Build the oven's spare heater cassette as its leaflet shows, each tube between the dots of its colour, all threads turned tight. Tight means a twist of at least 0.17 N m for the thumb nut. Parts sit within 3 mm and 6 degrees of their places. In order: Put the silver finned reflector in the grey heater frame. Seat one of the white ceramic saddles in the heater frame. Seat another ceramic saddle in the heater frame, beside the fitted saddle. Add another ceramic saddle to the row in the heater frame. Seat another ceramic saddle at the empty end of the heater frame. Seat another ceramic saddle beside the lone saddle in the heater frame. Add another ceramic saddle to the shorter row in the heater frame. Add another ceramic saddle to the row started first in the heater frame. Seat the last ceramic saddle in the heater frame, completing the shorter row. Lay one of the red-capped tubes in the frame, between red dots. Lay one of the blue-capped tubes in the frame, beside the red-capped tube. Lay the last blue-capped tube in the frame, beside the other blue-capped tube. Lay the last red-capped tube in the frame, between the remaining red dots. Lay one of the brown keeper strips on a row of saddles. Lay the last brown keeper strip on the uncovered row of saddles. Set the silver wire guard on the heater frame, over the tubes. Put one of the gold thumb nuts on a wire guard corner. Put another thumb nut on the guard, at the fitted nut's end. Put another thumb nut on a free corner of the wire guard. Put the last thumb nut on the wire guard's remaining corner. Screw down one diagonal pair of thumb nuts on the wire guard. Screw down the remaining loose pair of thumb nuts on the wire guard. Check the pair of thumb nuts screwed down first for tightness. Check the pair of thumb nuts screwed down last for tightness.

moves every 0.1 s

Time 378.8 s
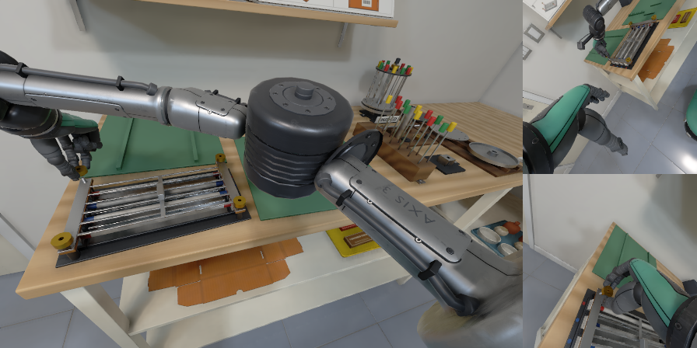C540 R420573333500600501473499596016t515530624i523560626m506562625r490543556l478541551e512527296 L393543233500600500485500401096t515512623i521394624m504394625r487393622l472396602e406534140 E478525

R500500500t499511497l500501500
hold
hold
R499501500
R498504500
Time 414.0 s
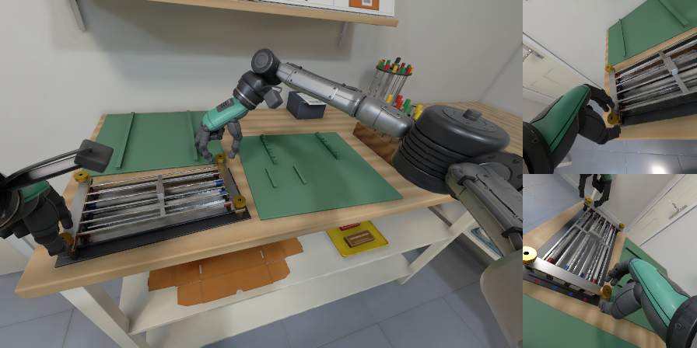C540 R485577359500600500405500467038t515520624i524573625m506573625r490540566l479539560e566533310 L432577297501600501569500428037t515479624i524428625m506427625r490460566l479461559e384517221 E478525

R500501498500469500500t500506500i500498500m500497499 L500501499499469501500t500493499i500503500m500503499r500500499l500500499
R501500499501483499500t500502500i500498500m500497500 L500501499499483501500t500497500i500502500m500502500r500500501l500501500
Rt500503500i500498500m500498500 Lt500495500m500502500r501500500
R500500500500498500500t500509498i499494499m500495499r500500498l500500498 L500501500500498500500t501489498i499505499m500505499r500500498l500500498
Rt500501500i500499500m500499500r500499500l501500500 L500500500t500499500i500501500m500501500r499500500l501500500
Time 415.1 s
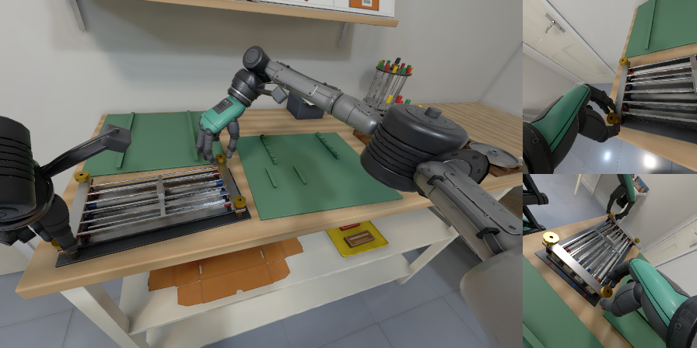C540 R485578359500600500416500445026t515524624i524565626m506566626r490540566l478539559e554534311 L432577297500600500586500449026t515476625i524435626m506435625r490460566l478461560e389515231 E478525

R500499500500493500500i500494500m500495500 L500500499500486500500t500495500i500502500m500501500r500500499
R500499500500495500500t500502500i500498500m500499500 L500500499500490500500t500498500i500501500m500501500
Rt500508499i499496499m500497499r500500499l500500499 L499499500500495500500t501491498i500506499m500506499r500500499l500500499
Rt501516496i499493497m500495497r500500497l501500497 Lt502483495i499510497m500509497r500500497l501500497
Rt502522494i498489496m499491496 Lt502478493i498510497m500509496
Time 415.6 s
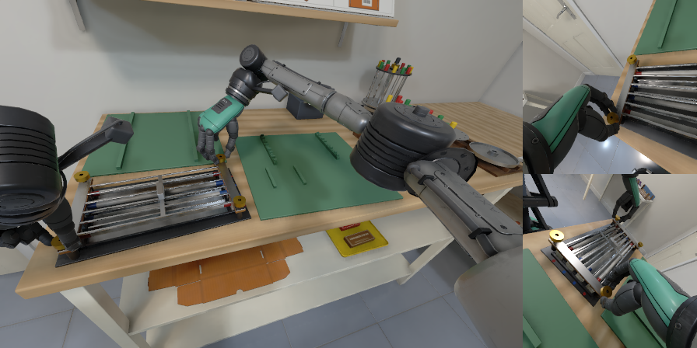C540 R485578359500600500421500439018t515528624i524561626m506561625r490540565l479539558e551534311 L432577297500600500592500462018t515473624i524441625m506440625r490460565l478461559e391515234 E478525

R500500500500513499500t502520494r500500497 L500499501500514500500r500500497
R500500500500534499500t502520494i498488496m499491497r500500497l501500498 L500499500500535500500t502478493i498509497m499509496r500500497l501499497e483502470
R500500499501550500500m500492497l500500498 L501499500500551500500t502479493
R500500499501556500500r500500497l500500498 L501499500501557500500r500500497
R500500500500555501500t503520494r500500497l500500498e543488492 L501499499501557500500t501479493i499509497m500509497r500500497l500500498e481517447
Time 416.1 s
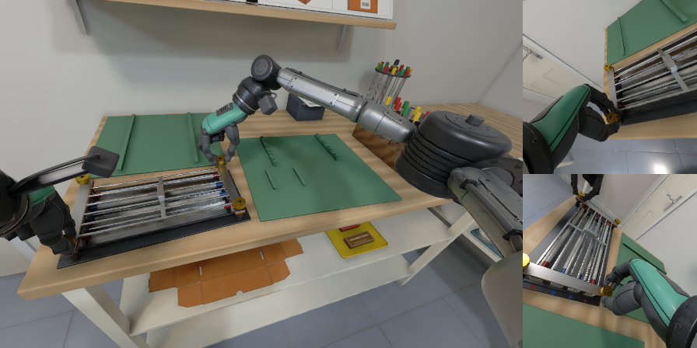C540 R485579360501600500400501495016t514529624i524560625m506560624r490540560l479539555e570534309 L432578298500600499554499416016t516471624i523441625m505440624r490460560l479460554e383519219 E478525

R500500500500551501500 L501499499501554500500
R500500500501549500500r500501498l500501498 L501499499500551500500r500499497l500500498
R500500500501547500500 L501499499500549500500
R500500500500547500500 L501499499501548499500
R500500501500546500500t505520494r499501499l500501499e489495503 L500500499501547499500t500480494m500510496r499499499l500499499e499504496
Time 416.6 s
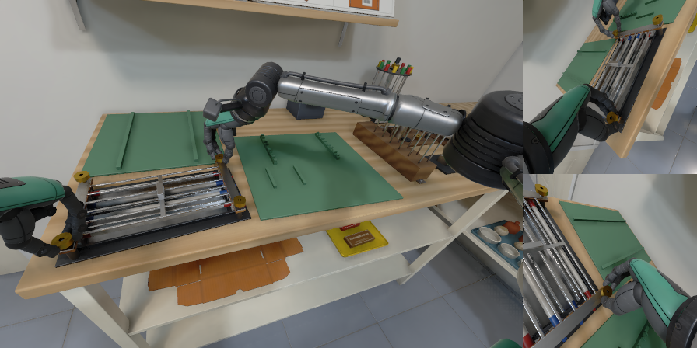C540 R485578359500600500425500567016t513529624i524560625m506560624r490541558l479540552e579525306 L433577297499600499476499403016t516471624i524441625m506440625r490459557l479460552e379525204 E478525

R500500501501546500500 L500500499500547500500
R500500501501547500500 L500500499500548500500e501507517
R500500501500552499500r500501499l500501499 L500500499500552500500r500498499l500499499
R500500501500556499500 L500500498500556500500
R500500500501558499500e448492504 L500500499499558500500t500481494
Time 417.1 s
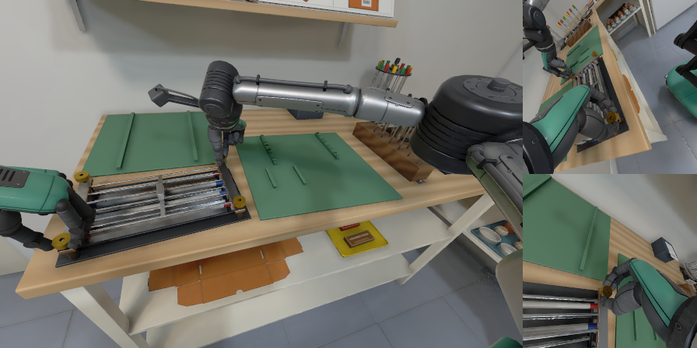C540 R485578359499600499501501600016t515529624i524560625m506559624r490542557l478542551e565524309 L433577297499600500410500456016t515471624i524441625m506440625r490458556l478459551e380528214 E478525

R500499500501558499500 L499500499499559500500
R500499501500558499500e442500498 L499500499500559500500
R500500500499558499500e441502493 L499500499500559500500t501482494i499508497m499509495e522497547
R500499500500557499500e440501488 L499500499499559501500m500509496e524493544
R500499500500554499500t506518494i498491497m500494498r500501499 L499500499499555501500t501484495i499506498m500508497
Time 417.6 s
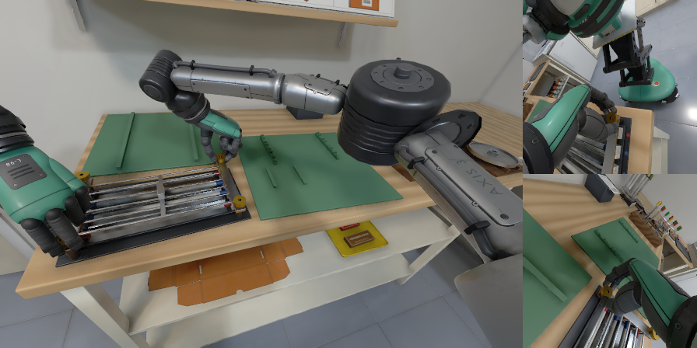C540 R486578359499600500590501543016t513529624i524559625m506559624r490542556l478542551e537523308 L433577296501600501423500564016t514472624i524442625m506440625r490457556l478458551e390528237 E478525

R500499500500541499500t506515495i498493497m500496498e455509486 L499500500499540501500t501486496i499504498m500506497e518496525
R500499500499525499500t505510498i499495499m500497499 L499499500500524501500t501490497i499502499m500504498
R499498500500511500500t501503500i500498500m500499500r500499500 L499499499500511501500t500497500i500501500m500501500
R500498501t499499500i501500500m500499500 L500498499t500501500i500501500m500499500
R500498501t499499500i500500499m500500499 Lt500501500i500499500
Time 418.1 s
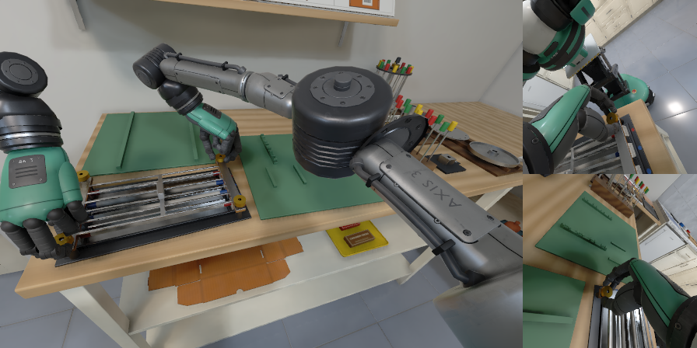C540 R486577359500600501600500503019t513527624i524561626m506561625r490542556l478542551e525525304 L433577296500600500455501590019t514474625i524441625m506439625r490457556l478458551e396527244 E478525

R500498500499495500500t500498500i500502499m500501499e502495501 L500499500501495500500t500501500i500498500m500498500
R499499499499480499500t501498500i500503500m500502499 L500499500501479500500t500502500i500497500m500498500
R500499500500464500500t501494500i500509500m500507500r500499502l500499501e534479510 L501499500500463500500t500505500i500492500m500493500r500501502l500501501
R500499499500453500500t502493500i500511500m500511500r500499504l500498504 L501500500500453500500t500506500i500489500m500490500r500502504l500501503
R501499499499448500500t502496500i500509500m500511500l501497504 L501499500501448500500t500504499r500501503l501502506e478500464
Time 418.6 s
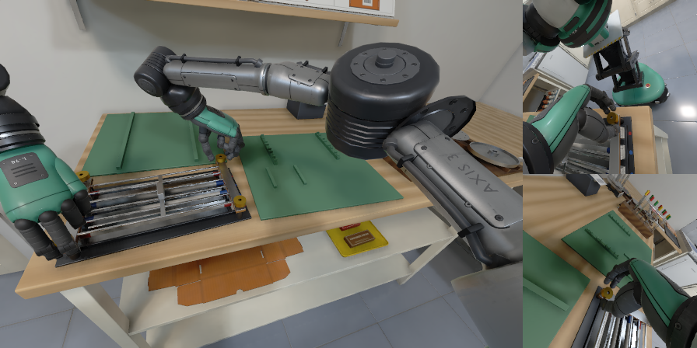C540 R486577360500600501589500545032t513522624i524568625m506568625r490541558l478541552e536518306 L433577296500600500421500562030t514478625i524433625m506432625r490458557l478459552e390528237 E478525

R500500499499446500500m500505500r500499506l501499505 L501499500501445500500r500501506l500500504
R500499499499445500500e551489502 L501499500501444499500t501500500i500498500r500501505l500500502e480498455
R499500498500445500500r500500504l500500503 L500500500501445499500r500500504l500500502
R499500499500445500500r500500502e551500498 L500499500501445499500r500500502
R499500499499446500500r500500502l500500502 L500499501501445500500r500500502
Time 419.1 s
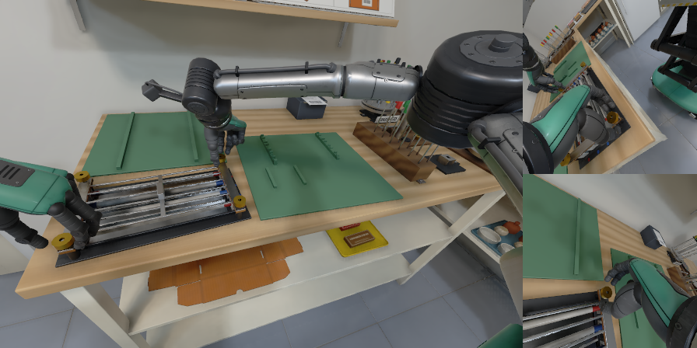C540 R485577359501600500512500599038t515520624i524573625m506573625r490540564l478539558e562514307 L433577296499600499405499470037t515480624i524428625m506427625r490459564l478460557e381527215 E478525

R500500499499447500500r500500502e543508495 L501499501501446500500i500499500l500500502e495494466
R500501499499449501500 L501499501501449499500
R500500500499451501500l501500501 L501499500501451499500r500500501
R500500500499452501500e518515498 L500499500501452500500l501500501
R500500500499453501500 L500499501501453500500
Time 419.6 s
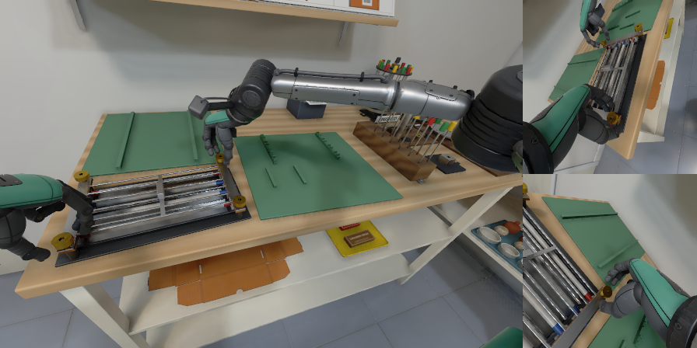C540 R485577359501600500436501577038t515520624i524573625m506573625r490540566l479540559e578520305 L433577297500600500457500410038t515480624i524427625m506427625r490459566l478460559e379525203 E478525

R500500500499453501500 L499499501500453500500l501501501e503488514
R499500500499451501500e489535508 L499499501500451500500
R500500500499449501500 L499500501500449500500
R501501500499447500500 L499500501500447500500
R500500499500446500500t500502500i500499500m500499500 L498500500500446501500t500498500m500501500e519483551
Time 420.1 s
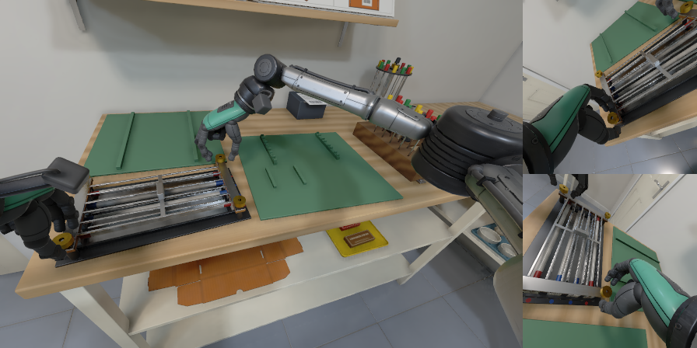C540 R485577359501600500400501492038t515520624i524573625m506573625r490540566l479539560e570533309 L432577297501600500550500413038t515480624i524427625m506427625r490459566l479461560e383518216 E478525

R499500498499457501500m501500500 L498500500500456501500
R500500499499472501500t501508499i499496500m500497500r500500499l500500499 L499500500500472501500t500492499i499503500m500503499r500500499l500500499
R501501499500486500500t500503500i500497500r499500500l500499500 L500501499499486500500t500497500i500503500m500503500r500501500l500500499
R500500499501494499500t500506499i499497500 L500501499499494500500t500495499i500501500
R500500500t499499500i500499500r500500501 Lt501489498i500504500m500505499r500500498l500500498
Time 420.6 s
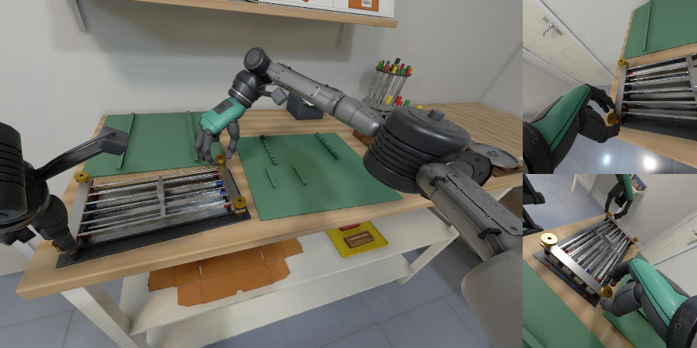C540 R485578359500600500415500448029t515526624i524569625m506571625r490540566l479539559e556535311 L432577297500600501583500444030t515475624i524430625m506430625r490460566l479461559e388515229 E478525

Rt500502500i500498500m500499500 Lt501485496i499505499m500506498r500500497l501500497
Rt500498500i501500500 L500500500t501489497i499504499m500504498r500500497
R500500500500500500500i500501500 Lt500504501i500499501m500497502r500500502l500500502
Rt500500501i500499500 Li501498501m500498502
R500500500500498500500t500506500i500495500m500494500 Lt500504501i501504501m500502502
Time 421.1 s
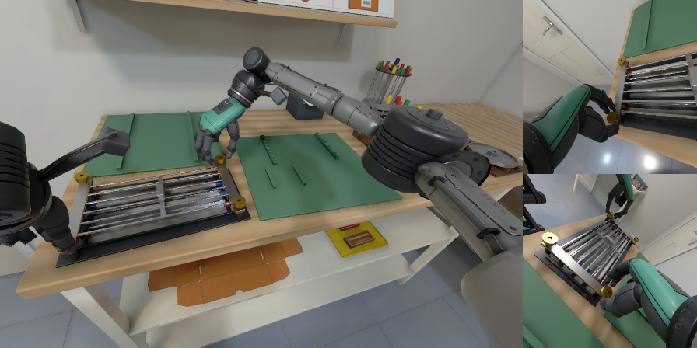C540 R485578359500600500415500448029t515525624i524569625m506570625r490540566l479539560e555535311 L432578297500600500583500445027t515474624i523432625m506432625r490460565l479461558e388515229 E478525

R500500500500495500500t500510500i500490500m500489500 L500500500i500505500m500505500
R500500500500493500500t500504499i500498500m500498500r500500499 Li500505500m500505500
R499499500500492500500t501509497i499497498m500498498r500500497l500501498 Lt500499500i500505500m500505500
Rt501517494i499495497m500496497l501500497 L500500500t500496500i500501500m500501500
R499499499500498500500t501519493i499493497m500494497r500500497 Lt501490498i499503499m500503498r500500498l500500499
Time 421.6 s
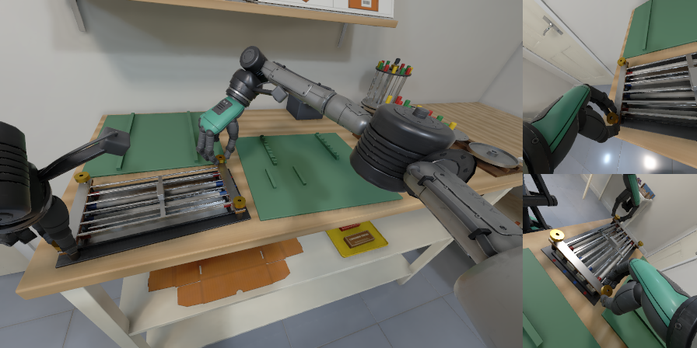C540 R485578359500600500420500439018t516530624i523563624m506564624r490540564l479539558e551535311 L432578297500600500583500445021t515475624i524439625m506439626r490460566l479461559e388515229 E478525

Rt501519494i499492498m500493498r500500497l501501497 Lt501483496i499506498m500506497r500500497l501500497
R499499499500501500500r500500497l501500497 L500499500500501500500t501486496i499505498m500505497
R498499500500517500500t500518494r500500497 L500499500500517500500t501489497r500500497
R499499500500538500500r500500497l500500498 L500499500500537500500t502487496i499505498m499506497r500500497l501499498
R499499499501552500500l500500498e562497495 L501499499500550500500t502484495i499506498m499507497l501500498e481510453
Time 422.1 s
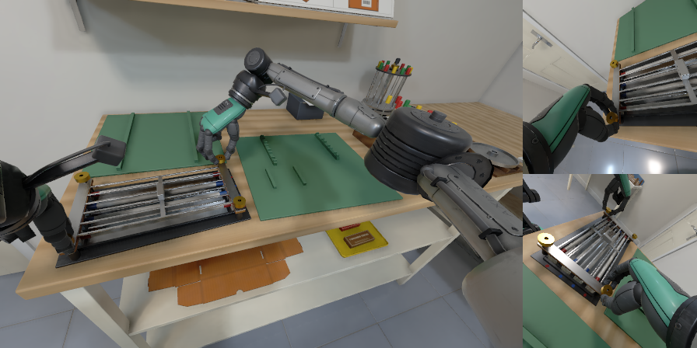C540 R485578359501600500408501460016t516531624i524562624m506563624r491540560l480539554e560535311 L432578297500600499568499426017t516472624i523440625m506439624r490460562l479461556e385517223 E478525

R499500500501556500500r500501497 L501499499500554500500t501482495i499507498m500508497r500500497l500500498
R499500500500554501500l500501498 L501499500501553500500t500482494i499508497r500500497l500500498
R499500501500551501500e526481492 L501499500501550500500l500500498
R499500501500549501500 L501499500500547500500t499483494m500509496r500499498l500499498
R499500502501549500500i499494498r499501499l500501499 L501499499500546499500
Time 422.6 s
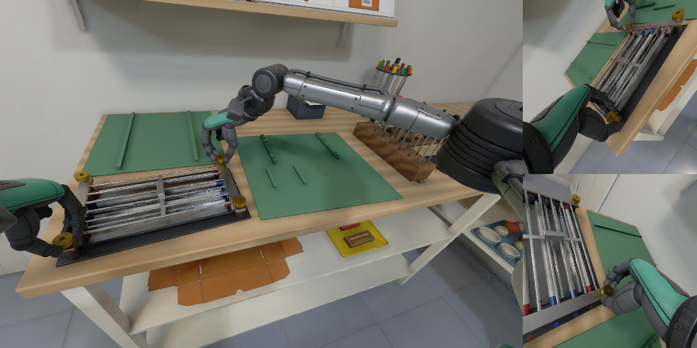C540 R485578359501600500413501549016t515531624i524561624m506563624r491541557l479540552e579528306 L433578297499600499484499401016t516470624i524440624m506439625r491460558l479460553e379524205 E478525

R499500502501548500500e495493501 L501499499500546499500e500504496
R500500502501549500500t503519493r499501499 L501499499500547500500r499499499l500499499
R500500503500550500500 L501499500500548500500
R501500503500553499500 L500499499500550500500
R501499503501555499500i499495499r500502499l500501500 L500499499500553500500r500499499l500499499e506502534
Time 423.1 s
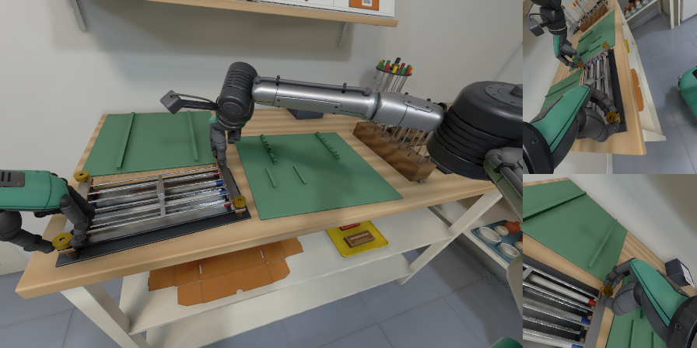C540 R485578359499600499481501598016t515531623i524561624m506563624r490542556l478541551e571524308 L433577297499600500416500446016t515470623i524440624m506439624r490459557l478459552e380526210 E478525

R501499502501557499500e449492506 L500499499500555500500
R502499502501558499500e444492503 L500499499499556500500
R502499502500559499500 L500499499499556500500
R502499502500559499500e442504496 L500499499499556500500e520499545
R502500501499558499500t504520493e441501491 L500499499500556500500
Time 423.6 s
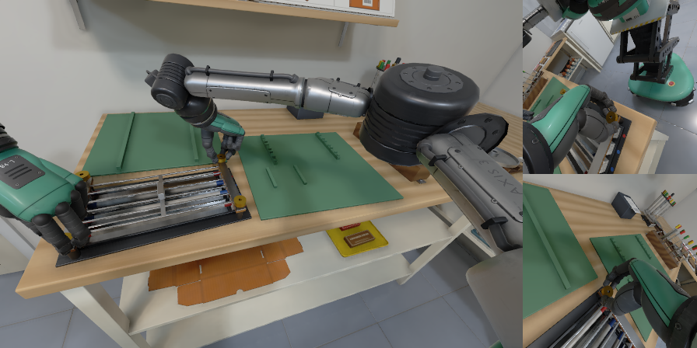C540 R485578359499600500566501575016t514530623i524560624m506563624r490543556l478542551e546523309 L433577296500600500405500531016t515471623i524440624m506439624r490458556l478458551e387527232 E478525

R502499500500558499500 L500499499500555501500
R502498500500548499500e450509486 L499499499499546501500
R502499499499533499500t505518495m500493497 L500499499499531501500t500483495m499508497r500499499
R502498499499518499500t502509498i499498499m500496499 L500498499500517501500t500492498i499503499m500504499r500499500
R502497500t499500500i500499500m500499500 L500497499t499500500i500499500m500499500r500501500
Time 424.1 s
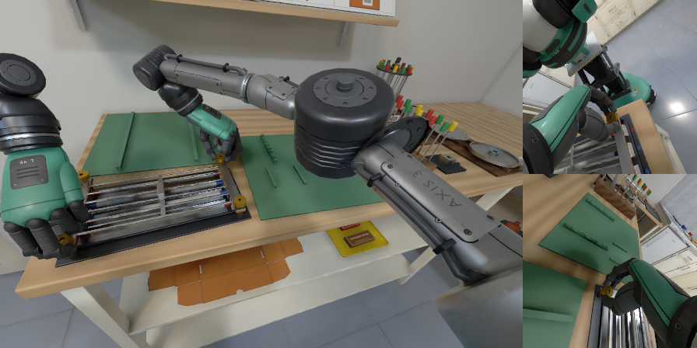C540 R485578359500600500600500504016t515531624i524561625m506563624r490543556l478542551e525525303 L433577296501600500454501589017t516471624i524440624m506439625r490457556l478458551e396527244 E478525

Rt499499500i500501500m500501500 Lt500501500r500501500
R501498499500499500500t500499500i500502500m500502500 L501498499500499501500t500501500i500498500m500498500
R501499499500488500500t501499500i500503500m500503500 L501499499500487501500t500501500i500498500m500498500
R501499499499471500500t500498499i500504500m500504500e530482509 L501499500500470500500t500502500i500496500m500497500e488498484
R501498500499458500500t500493499i500509500m500507500r500499502l500500502 L500499499501457500500t500507500i500491501m500491500r500501504l500501501
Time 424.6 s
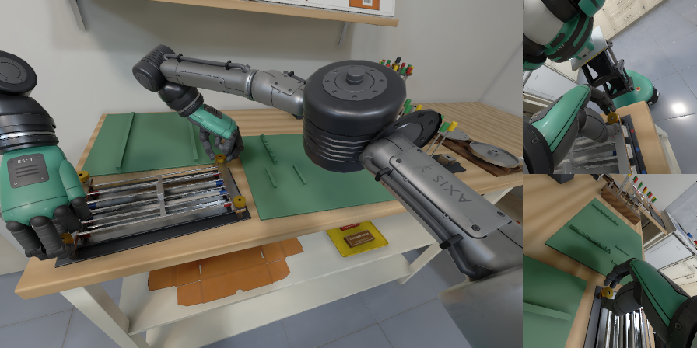C540 R486578359500600500598500522023t515527624i524563625m506566625r490543556l478542551e530522305 L433577296500600500439500579023t515474624i524437624m506436625r490458556l478458551e394526241 E478525

R500498499499450500500t500492500i500509501r500498506l501498505 L501499499501450500500t500507500i500491501l501502505
R500500498499447500500t501493501m500504501r500498504l501497505e550483507 L501500500501446500500t500504500r500501507l500502504e477501460
R499500499500445500500t501498501m500502501r500498507l501498505 L501500501500445499500i500497500m500497500l501502506
R500500499500445500500i500501500l500500503e552491501 L500499501501445499500r500501503e481498452
R499499499499445500500t500502500r500499505l500500503 L500499500501444500500i500499500r500500502l501501504
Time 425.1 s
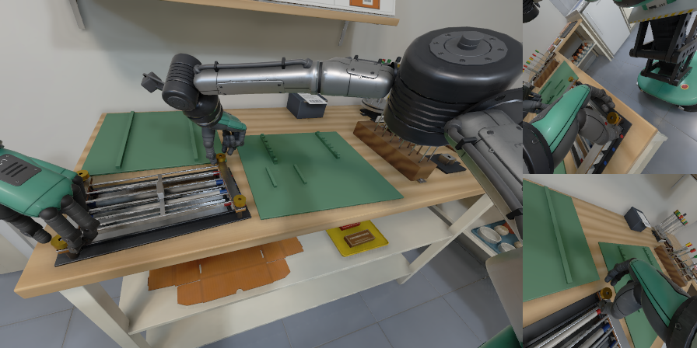C540 R485577359501600500540500592038t515519624i524572625m506573625r490540563l479540557e555514308 L433577296499600499400499499037t515480624i524428625m506427625r490460563l479461557e383526222 E478525

R500499498499446500500r500500502e549502497 L501498500501445500500r500500502l500500502
R500501498499448501500r500500501 L501500500501447499500
R500501500499450501500l501500501e539509495 L500499501502449499500r500500502e496493467
R499500500499451501500 L500499501501451499500
R499499499499453501500 L501498500501453500500
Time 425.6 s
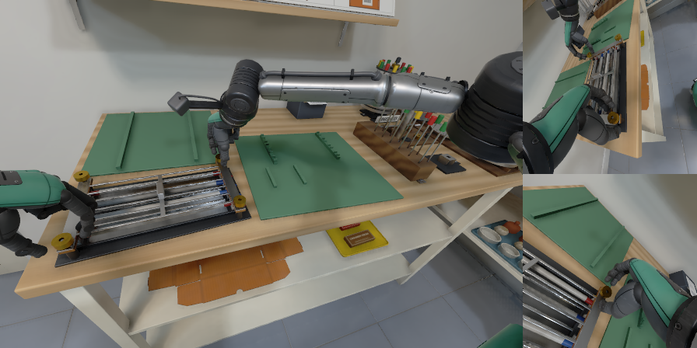C540 R485577359501600500451500587037t515520624i524572625m506573625r490540566l479539559e575517306 L433577297500600500441500419038t515480624i524427625m506427625r490460566l479461559e379524204 E478525

R500500499499454501500 L501500500500454500500
R500501500499454501500 L500499501501454500500
R499500501499453501500 L499500501500453500500
R500500500499451501500e485533508 L499499501500451500500e508484527
R500499499499448501500 L499500501500448500500
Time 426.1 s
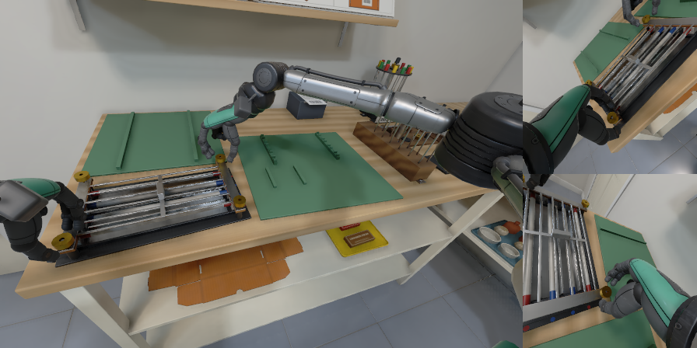C540 R485577359501600500403501523037t515520624i524572625m506573625r490540566l479539559e576529307 L433577297501600500520499402038t515480624i524427625m506427625r490460566l479461559e381520209 E478525

R501501499499446500500 L498500501500446500500
R500500500500448501500t500503500i500497500m500497500 L498501500500448501500t500497500i500503500m500503500e520484549
R499501499500461501500t500504500i500498500m500498500 L499501500500461501500t500498500i500501500m500501500
R500501499500476500500t501511498i500495499m500495498r500500498l500500498 L500500500500476501500t500491499i500504499m500504499r500500498l500500499
R500499499500489499500t500502500i500499500m500499500r500500501l500499500 L500500499499489500500t500501500i500499500m500499500r499500500l500500501
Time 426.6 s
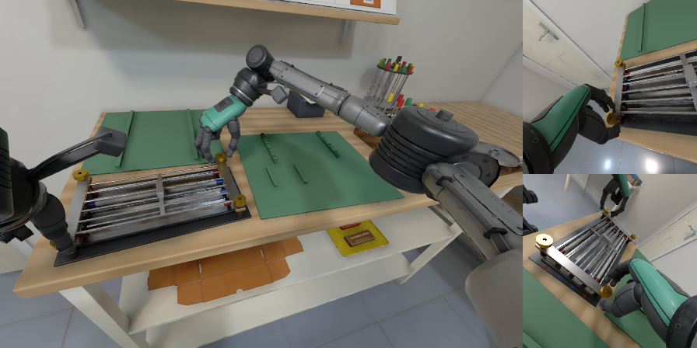C540 R485577358499600500413499451030t515525624i524570625m506570625r490540565l479540559e558535310 L433576297500600501581500442033t515477624i524429625m506429625r490460566l479461559e389513227 E478525

Rt500507499i500496500m500495499r500500499l500500499 L500500499499496500500t500494499i500504499m500503499r500500499l500500499
R500500500t500510498i499494499m500494499r500500497l500500497 Lt501488497i499507499m500506499r500500497l501499498
R501500500501500500500t500497500i500501500m500501500r500500501l500500501 Lt501483496i499509498m500508498
R500500500t500495501 Lt501487497i499506499r500500497l501499497
Rt500493501r500500502l500500502 L499500500t500505502i501495502m500496502r500500502l500500502
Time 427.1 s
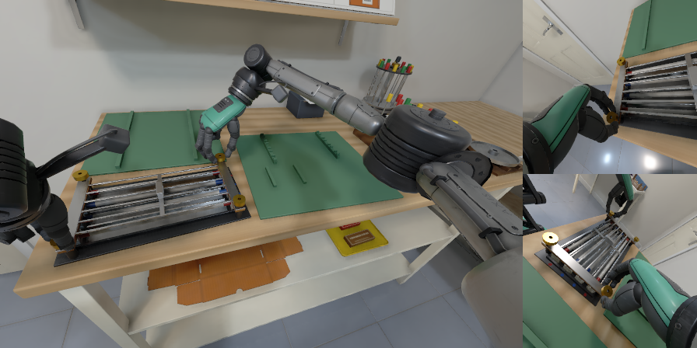C540 R485577359500600500415500448026t515526624i523568625m506568625r490540565l479539559e556535311 L433577297500600500583500445018t515470623i523438623m506436623r490460563l479460557e389513229 E478525

R499500500500499500500t500501501i500498501m500497501r500500501l500500501 L498500500500499500500t500505501i501494502m500496502r500500504l500501503
R499500500500496500500t500505500i500491500m500490500 L499500501500495500500t500496500i500499501m500500501r500500502l500501502
R500500500500493500500t500506500i500490500m500490500 L500500500500491500500t501485496i499507498m500507498r500499498l500500498
R500500500500492500500t500506500i500494500m500495500 L500500500500489500500t502478494i499511497m500510497r500500497l501500497
R500500500500492499500t500505499i500499499m500500499 L499500500500489500500r500500497e506495508
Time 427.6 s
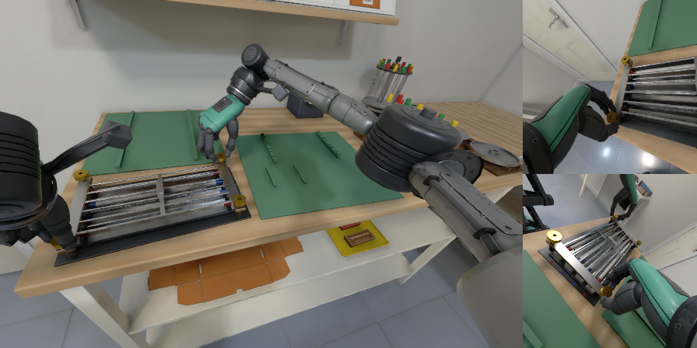C540 R485577359499600500419500441019t515528625i524562626m506561626r490540566l478539560e552535311 L433577297500600500589500454018t515470624i523438624m506437624r490460563l479461557e390513232 E478525

R500500500500495499500t501513496i499496498m500496497r500501498l501501498 Lt502481494i499506499m499507498r500500497l501499498
Rt501520493i498491496m499492496r500500497 Lt502481494m499508498l500500498
Rt501520493m499491496l501500497 Lr500500497l500500498
R499499500500504500500i498489497m500490496r500500497l500500497 L499499501500504500500r500500497l500500498
R499499500500522500500r500500497e533499500 L499500501500522500500l500499498
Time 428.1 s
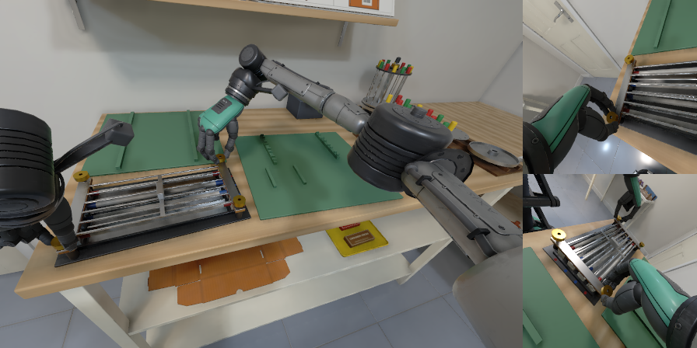C540 R485578359500600500421500439016t515531624i523562625m506561624r490540563l479539557e551535311 L433577297500600500590500457017t515470624i523439624m506438624r491460559l479461554e391512233 E478525

R499500500500541500500t501515495i499491497m500492497r500500497l500500498 L500500500500541500500i500505498r500499498l500499498
R500500500500553500500t500515496i499492498m500494498r500500497l501501498 L500499499500553500500t502480493l500499498
R500500500500556500500t501517495i499492497m499492497l501501498e553491491 L500500500500557500500e478518447
R499500500501554501500t502518494i498492497m500492497r500501497l500501498 L501499500501555500500m500507497r499499499l500499499
R500500501501551501500t502521493i498491497m500491496l500500498 L501499500501552500500t499482494i499506498
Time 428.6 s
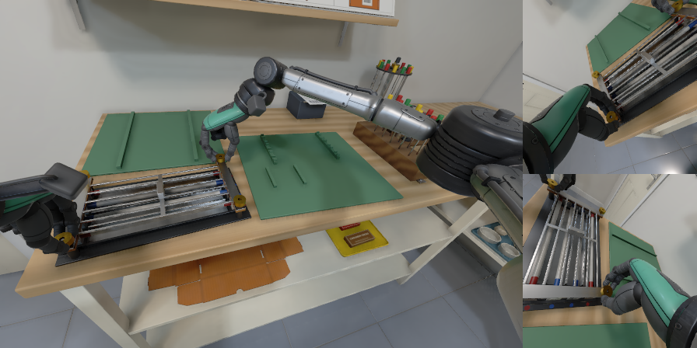C540 R485578359501600500402501519016t515530624i524561625m506561625r491540559l479541553e576531308 L433577297500600499527499404015t517469624i523439624m505438624r490459557l479459551e381518212 E478525

R500500501500549501500l500500498 L501499500501550500500
R500500501500547500500r499501498l500501498 L501499500501548499500r500499499e496509482
R500500501500547500500e493489501 L500499500500546499500
R500500501500547500500 L500500500500546500500
R500500502501547500500t503521493r500502499 L501500500500547500500
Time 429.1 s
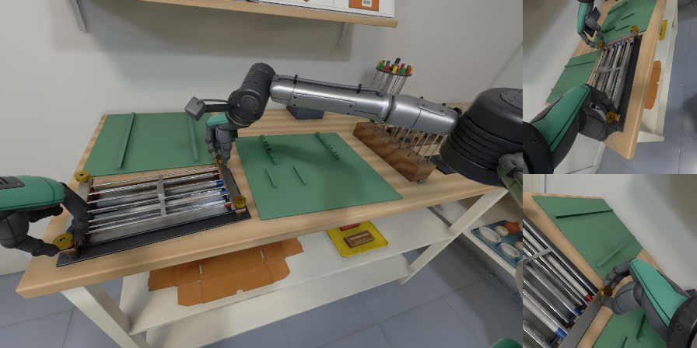C540 R485578359500600500441500581016t514530624i524561625m507561625r490541556l478542551e577525307 L433578297500600499453499412015t516469624i523439624m505438624r490458556l478459551e379524204 E478525

R500500502501549500500 L501499500500549500500
R500500502500553500500 L501500500500554500500
R501500502500557499500e451494506 L501500500500557500500
R501499502500558499500e445492503 L501500500499559500500
R501499501500559499500 L501500499499559500500
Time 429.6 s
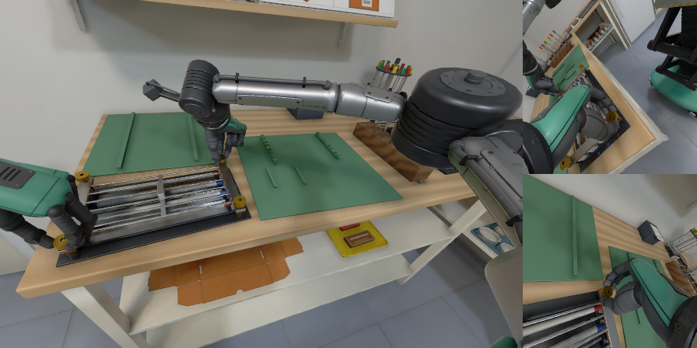C540 R485578359499600500538500593016t514530624i524560625m507561625r490543556l478542551e558522310 L433578297500600501400500494015t516469624i523439624m505438624r490458556l478459551e382527220 E478525

R501499501500559499500e443504496 L501500499499559501500t498482494i499505499r500499499
R501500500499558499500t505522493e441501491 L501500499499559501500e524498547
R501499500500558499500 L501499499499559501500
R501498500500550500500t507518495i498494498m499493498e448508485 L501499499498551501500e523495534
R501499500499535500500t507516495i499495498m499494497 L501499499498535502500
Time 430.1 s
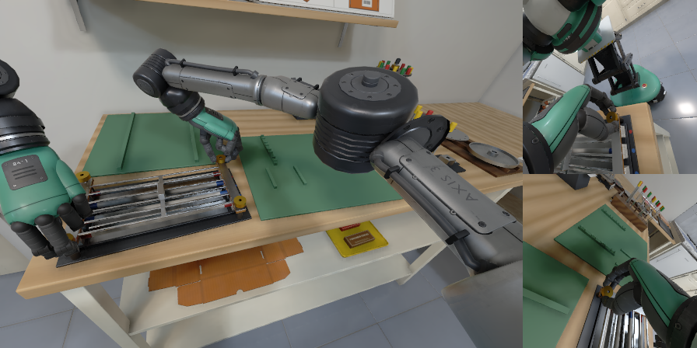C540 R486578359500600501598500520016t513530624i524560625m506561625r490543556l478542551e530525306 L433578296502600501440500580016t516469624i523440624m505438624r490457556l478459551e394527241 E478525

R501498500499519500500t503508498i499497499m500497499 L501498498499519502500t499491497i500502499m500504498
R501498500t499500500i500499500m501499500 L501498498t499500500i500501500m500499500
Rt500499500i500501500m501500500 Lt500501500i500499500
Rt501499500m501501500 Lt500501500i500498500m500498500
R500498499499490500500t501499500i500503500m500502499e511492503 L501498499500491501500t500501500i500497500m500497500
